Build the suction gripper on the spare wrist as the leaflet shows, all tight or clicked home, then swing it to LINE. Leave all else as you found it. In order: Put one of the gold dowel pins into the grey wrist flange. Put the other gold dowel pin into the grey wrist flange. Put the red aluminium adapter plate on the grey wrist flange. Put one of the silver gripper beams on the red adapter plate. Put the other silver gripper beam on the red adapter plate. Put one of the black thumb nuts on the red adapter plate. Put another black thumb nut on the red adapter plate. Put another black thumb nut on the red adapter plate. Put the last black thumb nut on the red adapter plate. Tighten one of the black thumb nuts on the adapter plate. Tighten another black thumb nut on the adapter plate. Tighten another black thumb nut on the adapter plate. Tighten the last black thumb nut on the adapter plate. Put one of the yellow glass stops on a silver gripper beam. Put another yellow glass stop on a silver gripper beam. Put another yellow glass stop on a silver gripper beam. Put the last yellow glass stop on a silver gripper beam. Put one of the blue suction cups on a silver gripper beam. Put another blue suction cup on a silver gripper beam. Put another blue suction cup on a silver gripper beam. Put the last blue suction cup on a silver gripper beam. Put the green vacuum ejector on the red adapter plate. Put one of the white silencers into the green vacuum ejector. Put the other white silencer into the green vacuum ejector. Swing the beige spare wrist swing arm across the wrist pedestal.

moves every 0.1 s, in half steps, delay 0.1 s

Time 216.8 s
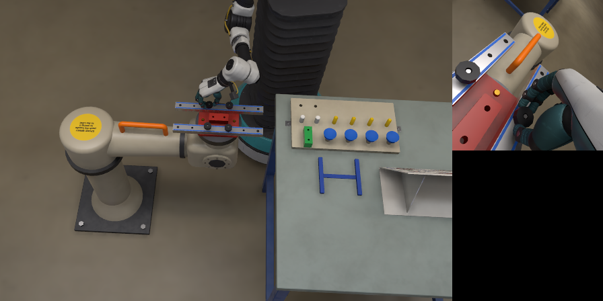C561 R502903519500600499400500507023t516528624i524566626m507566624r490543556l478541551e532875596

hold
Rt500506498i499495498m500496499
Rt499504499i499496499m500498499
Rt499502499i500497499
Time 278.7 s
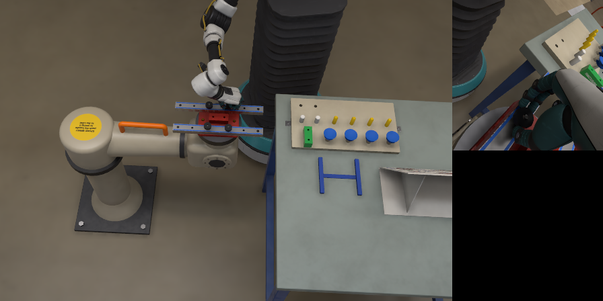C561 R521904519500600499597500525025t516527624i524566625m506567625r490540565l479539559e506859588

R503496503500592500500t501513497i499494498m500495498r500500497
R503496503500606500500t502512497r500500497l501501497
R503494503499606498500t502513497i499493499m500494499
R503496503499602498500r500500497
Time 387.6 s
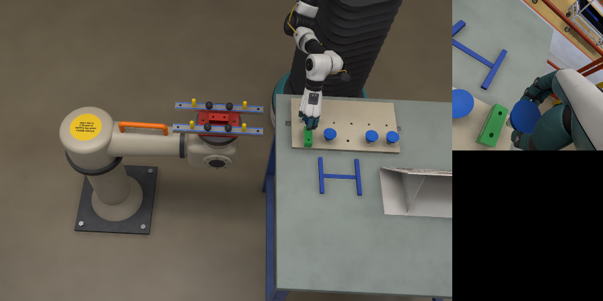C561 R589882489500600500486500401036t516521624i523572625m505572625r490541556l478541551e580860589

R366496511500516500500
R372500511500514500500
R382508511498514501500
R403524508498512501500
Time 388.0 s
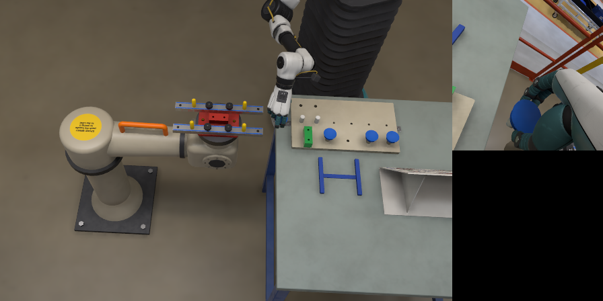C561 R562883491500600500475500403036t515521624i523572625m505572625r490543556l478542551e561848595

R426536506498510501500
R459534504
R487522503
R501510502
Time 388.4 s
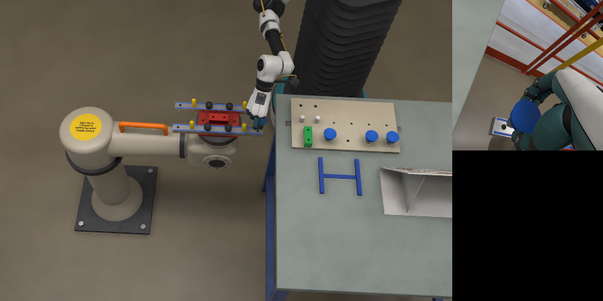C561 R549889492500600500470500405036t515521624i523572625m505572625r490543556l478542551e559847596

hold
hold
hold
R503502503500500497500
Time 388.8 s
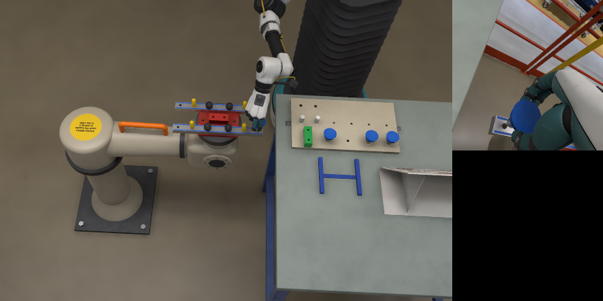C561 R549891492500600500470500405036t515521624i523572625m505572625r490543556l478542551e560847596

R502508506502500496500
R502512506502500496500
R503512503
R504508502
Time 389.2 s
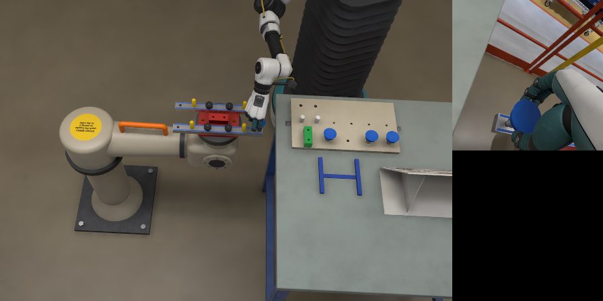C561 R549893492502600501470501405036t515521624i523572625m505572625r490543556l478542551e560848596

hold
hold
hold
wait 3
R501496502
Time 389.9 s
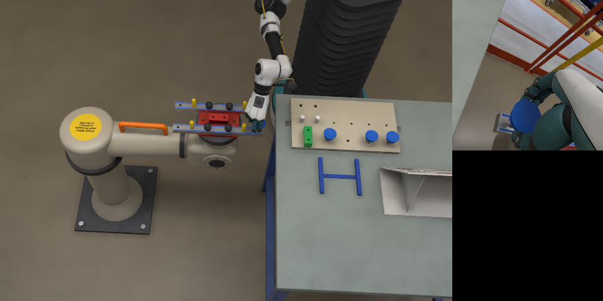C561 R549894492502600501470501405036t515521624i523572625m505572625r490543556l478542551e560848596

R501502502
R501506502
R503510503
R503510503
R503510503
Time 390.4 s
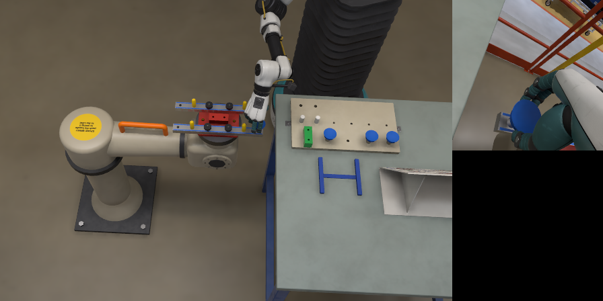C561 R549896492502600501470501405036t515521624i523572625m505572625r490543556l478542551e561849596

R503508500
R503508500502500499500
hold
hold
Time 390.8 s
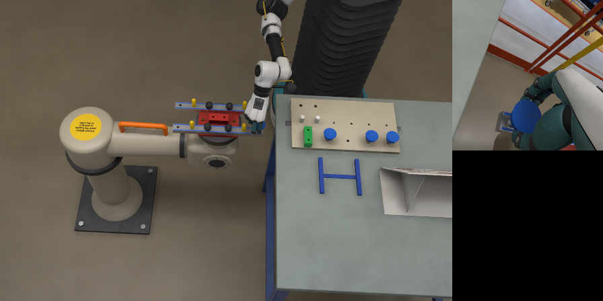C561 R549897492502600501470501405036t515521624i523571625m505572625r490543556l478542551e562850596

R503498503
R503490503
R503490503500500500500
hold
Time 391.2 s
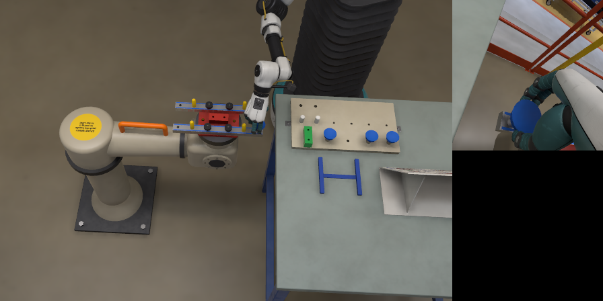C561 R549897492503600501470502405036t515521624i523571625m505572625r490543556l478542551e561849596

hold
R503494500t501521495i499489497m501489497
R503496500t500507499i500496499m500496499
Rt500499500i500501500m500501500
